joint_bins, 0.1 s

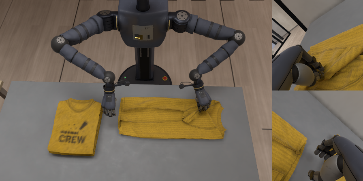R joints 108 42 -122 115 -126 59 -93, 548 -158 913, 0 0 -100, 100 0 0, 41, tips 15 19 124, 21 74 125, 4 75 125, -13 75 122, -28 77 110. L joints 82 74 -110 125 17 -69 100, 499 366 857, 22 11 -97, -88 -42 -24, 0, tips 16 -39 124, 22 -52 126, 2 -48 125, -12 -47 122, -27 -49 109. Torso joints 656. Base. Camera 1099 54 2179, -48 -6 -88, -5 100 -4

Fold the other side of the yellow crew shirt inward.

128 128 128 128 127 128 128 108 128 128 128 128 128 128 128 128 128 128 128 128 128 128 128 121 129 127 130 113 126 136 0 128 128 128 128 128 128 128 128 128 128 128 128 128 128 128 129 128 128 128
